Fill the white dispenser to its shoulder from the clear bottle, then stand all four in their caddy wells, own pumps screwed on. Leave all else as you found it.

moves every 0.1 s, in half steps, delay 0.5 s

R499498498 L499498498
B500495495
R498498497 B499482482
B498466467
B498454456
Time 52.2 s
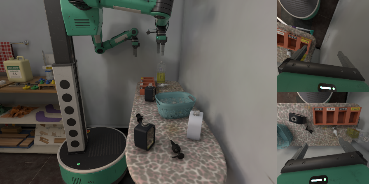C520 R538540560499600500486500599110e526470468 L490554651500600500486500599110e404534659

B497450452
B497454456
B498467468
B500485485
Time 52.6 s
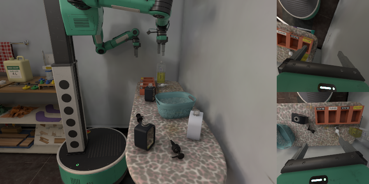C520 R539539548499600499491501600110e523470455 L496555642500600499491501600110e411534652

hold
hold
hold
hold
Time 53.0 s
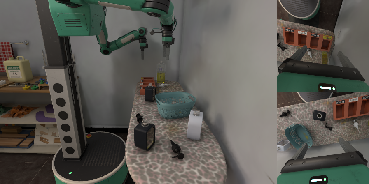C520 R541540508499600501503499600110e513470422 L510553607500600501503499600110e426534632

hold
hold
hold
hold
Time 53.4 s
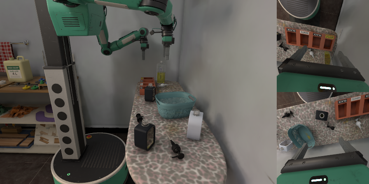C520 R541540511499600499504501600110e513470421 L510555609500600500504500600110e426534631

hold
hold
R498500497 L498500497
R498510497e501512502 L498508497e503512501
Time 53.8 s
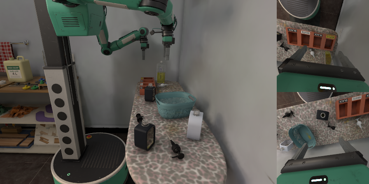C520 R541539509499600500504500600110e513470421 L510554607500600500504500600110e427534631

R497524499e501526502 L497522499e503526501
R497538499e501540502 L497536499e504540500
R499546498e499548503 L499546498e502544499
R498554497e498552501 L499554498e499546498
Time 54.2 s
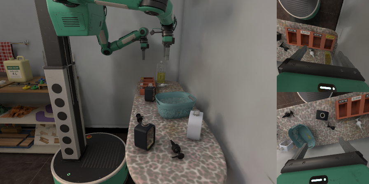C520 R541540509499600500504500600110e513470421 L510554608500600500504500600110e426534631

R498550497e499550503 L499550498e499544498
R496542498e501544502 L498542497e502542499
R497536499e501542502 L498538497e503542501
R497542499e501544502 L497540499e502544499
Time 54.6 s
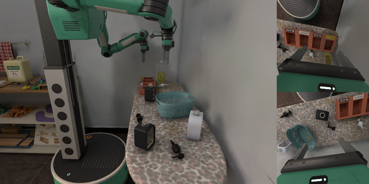C520 R541547509499600500504500600110e513478421 L510562608500600500504500600110e426541631

R499542498e501544502 L497540499e502544499
R499540498e501542502 L499540498e504542500
R499538498e500542500 L499540498e504542500
R499540498e500544500 L499538498e504542500
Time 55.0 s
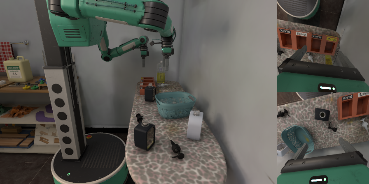C520 R541557509499600500504500600110e513487421 L510572608500600500504500600110e426550631

R498540497e500542500 L497538499e503542501
R496536498e500542500 L499536498e504542500
R497528499e500536500 L499528498e507542500
R497516499e501524502 L499514498e507528500
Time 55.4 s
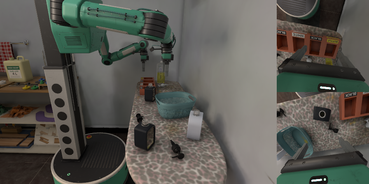C520 R541566509499600500504500600110e513496421 L510581608500600500504500600110e426559631

R499504498 L497504499
hold
hold
hold
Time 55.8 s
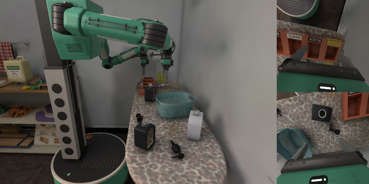C520 R541574509499600500504500600110e513505421 L510589608500600500504500600110e426568631

hold
R499500487503492498475
R503500470509484495500
R508498444515476491500
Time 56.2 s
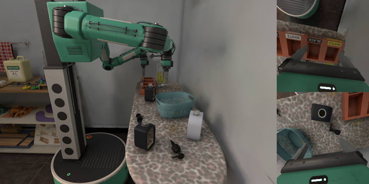C520 R541575509499600500504500600110e513506421 L510589608500600500504500600110e427569631

R512498420520468490500
R516498399520466487500e447502387
R517500389519466486500e436500384
R516498387517466485500e431496390
R516498387517468485500e424500399
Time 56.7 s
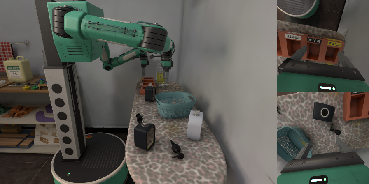C520 R542575505502600504496496600085e510506413 L510590608500600500504500600110e427569631

R517498386516470483500e420502408
R515500386514472484500e419502418
R515500386513472483500e425496431
R517498386513472483500
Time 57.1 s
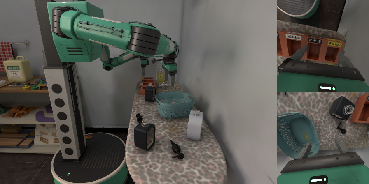C520 R545575484508598519471484594085e497506389 L510589608500600500504500600110e427569631

R517498386514472480500
R516500387513472478500
R516500387513472478500
R516498387511472477500
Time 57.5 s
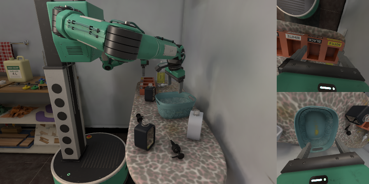C520 R549575460513594533450478584085e480506371 L510589608500600500504500600110e426569631

R518500388512472474500
R517500389511472472500e462508483
R515502397513470471500e470512490
R513502410512472469500e481516495
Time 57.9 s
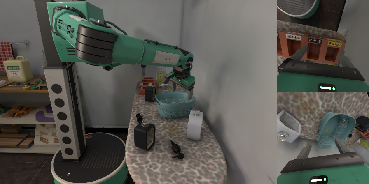C520 R553575437518587545431479569085e465507360 L510589608500600500504500600110e427569631

R510504435508478474500
R507502461505484481500
R502502485
hold
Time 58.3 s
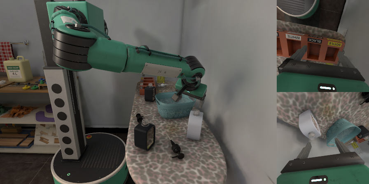C520 R557575413524579557416488552085e456509356 L510589607500600500504500600110e427569631

R497498502500500500500
hold
hold
R499498503
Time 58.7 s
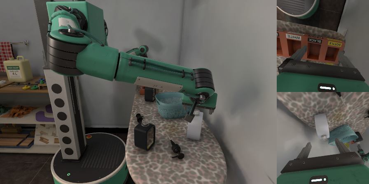C520 R559576400527571565408499539085e455512356 L510589607500600500504500600110e427569631

hold
hold
hold
hold
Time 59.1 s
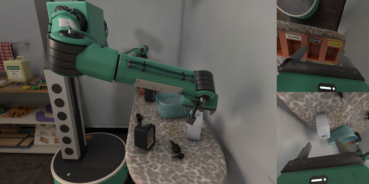C520 R559576400527571565408499538085e455512356 L510589607500600500504500600110e427569631

R497496502
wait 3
R497512511
R497530523
R502548534
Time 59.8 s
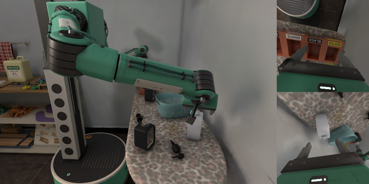C520 R559576401527571565408499538085e454511356 L510589607500600500504500600110e427569631

R508558540499498498500
R510566543
R513566541e532532525
R512558535
R511544529
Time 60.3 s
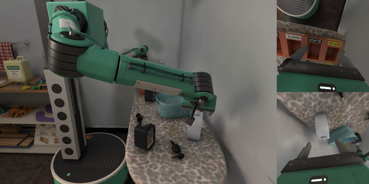C520 R559579403527571565408499538085e455513357 L510589607500600500504500600110e427569631

R506526517
R502512508
R499502503
hold
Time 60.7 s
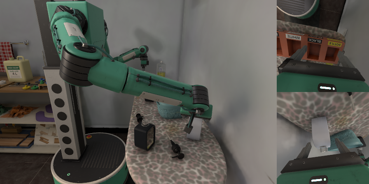C520 R561592411526571566407500538085e460520361 L510589607500600500504500600110e427569631

R498498501
R498498501500500500466
R498498501
hold
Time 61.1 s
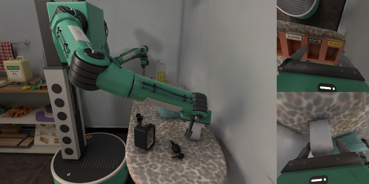C520 R563599415527571565407500538085e463524365 L510589607500600500504500600110e427570631

hold
hold
hold
R498498501500500500495
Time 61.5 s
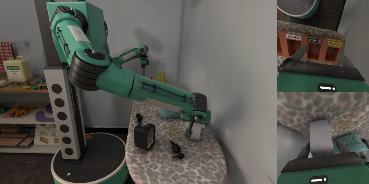C520 R563599415527571565407500538068e463524365 L510589608500600500504500600110e427570631

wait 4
L500494500500490496471e499490510
L501488502500480493500e495482522
L503480505499464487500e489472535
L506476506497452483500e484464543
L510474508495444480500e480460545
L510478508492442479500e478464537
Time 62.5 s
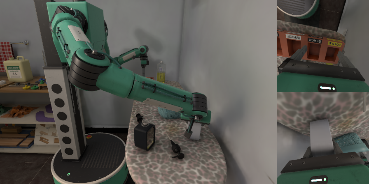C520 R563599416527571565407500538056e463524365 L510589607500600500504500600110e427570631

L512482509491440477500e475492508
L513484511488440477500
L513486511486442478500
L512486512484442477500
